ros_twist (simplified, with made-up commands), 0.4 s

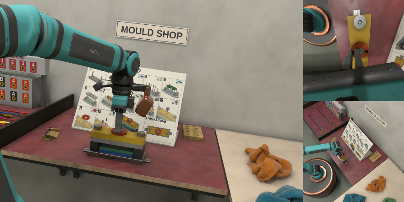R 432 1 114, 0 0 -100, 88 48 0, 9. Base. Camera -311 -484 444, 87 43 -24, 47 -88 11

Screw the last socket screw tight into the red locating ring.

twist: {linear: {x: -0.001, y: 0.001, z: -0.001}, angular: {x: 0.01, y: 0.00, z: -2.09}}
gripper: {position: 0.000}
cmd_vel: {linear: {x: 0.000, y: 0.000}, angular: {z: 0.000}}
